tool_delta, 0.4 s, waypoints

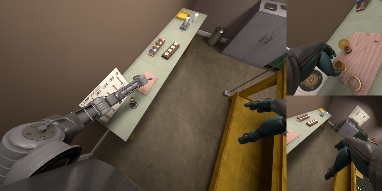R 300 281 49, 0 100 0, 57 0 82, 96, tips 15 -12 123, 21 106 124, 4 106 125, -13 107 122. L -44 806 511, 0 100 -1, 47 -1 -88, 50, tips 15 -14 124, 24 -80 126, 6 -80 126, -10 -40 66. Base. Camera 1747, 0 91 43, 100 0 0

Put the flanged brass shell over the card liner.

R500500500500500500500 L499502537500500500499t500500500i500500500m500501500r500500500
